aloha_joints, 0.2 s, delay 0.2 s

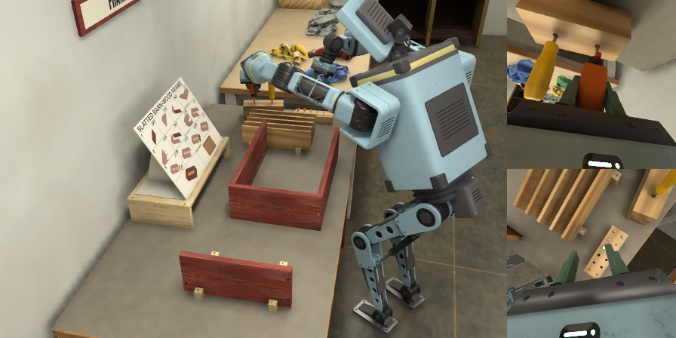R joints 121 26 -83 94 97 -73 -13, 539 -11 183, 7 41 -91, 99 -16 0, 50. L joints 132 13 -128 40 -31 42 143, 793 136 160, 48 -45 -75, 68 73 0, 42. Torso joints 367. Base. Camera -873 1524 1117, 65 -53 -55, -65 -76 -3
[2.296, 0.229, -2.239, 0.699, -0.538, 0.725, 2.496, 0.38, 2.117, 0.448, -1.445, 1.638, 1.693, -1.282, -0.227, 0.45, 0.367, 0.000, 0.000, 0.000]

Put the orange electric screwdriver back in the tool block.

[2.285, 0.225, -2.243, 0.695, -0.542, 0.724, 2.496, 0.29, 2.117, 0.448, -1.445, 1.639, 1.693, -1.282, -0.226, 0.45, 0.368, 0.000, 0.000, 0.000]
